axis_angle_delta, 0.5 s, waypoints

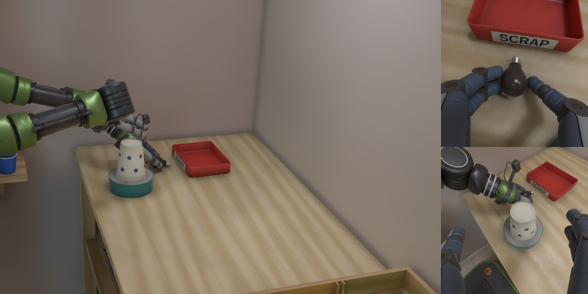R 391 4 205, 50 61 -61, 77 -63 0, 126, tips 0 -75 145, 12 74 147, -12 74 146. L 557 144 24, 71 -2 -71, -2 -100 0, 31, tips 0 25 146, 12 -23 146, -12 -24 147. Base. Camera -68 -1469 835, 42 81 -40, 90 -44 6

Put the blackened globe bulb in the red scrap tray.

right position: 0.0 0.0 0.0; thumb: 0.0 -0.1 0.0; index: 0.0 0.0 0.0; middle: 0.0 0.0 0.0
left position: 0.0 0.0 0.1; rotation: -0.26 0.30 -0.92 0.1; gripper: 1.5; thumb: 0.0 -1.1 -0.4; index: 0.0 0.7 -0.2; middle: 0.0 0.9 -0.3
base: 0.0 0.0 0.0
